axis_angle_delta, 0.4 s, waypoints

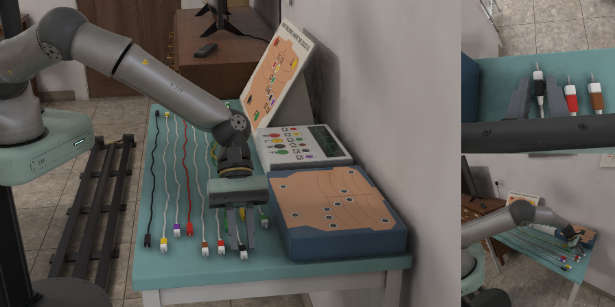R 747 -144 19, 36 -55 -76, -84 -54 0, 19. Base. Camera 1130 -918 567, -42 82 -39, 89 45 -3

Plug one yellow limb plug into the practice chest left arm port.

position: 0.0 0.1 0.8
base: 0.0 0.0 0.0
